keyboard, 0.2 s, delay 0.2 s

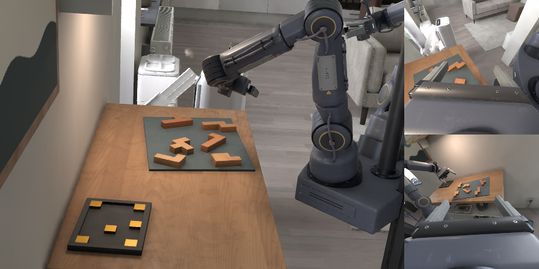R 521 465 2116, -87 27 -40, -33 28 90, 110. L 147 558 1735, 34 45 83, 88 15 -45, 110. Base. Camera 1597, 3 38 92, 100 -7 0

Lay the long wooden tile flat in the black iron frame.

L> a8 f36 w15 k4 e16 j9
